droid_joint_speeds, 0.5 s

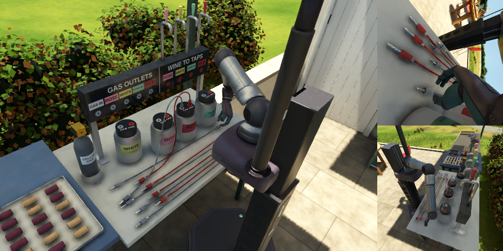R joints 27 79 -29 67 37 82 127, 414 -274 55, 27 37 -89, -93 36 -13, 27, tips 15 26 124, 24 68 125, 7 68 125, -10 40 66, -21 39 59. Torso joints 770. Base. Camera -287 766 993, 53 -57 -62, -70 -71 5

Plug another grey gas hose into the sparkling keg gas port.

[0.00, 0.01, 0.01, -0.01, 0.01, -0.01, 0.02, 0.71, 0.000, 0.000, 0.000, 0.000, 0.000, 0.000, 0.000, 0.000, 0.000, 0.000, 0.000, 0.000, 0.000, 0.000, 0.000, 0.000, 0.000, 0.000, 0.000]
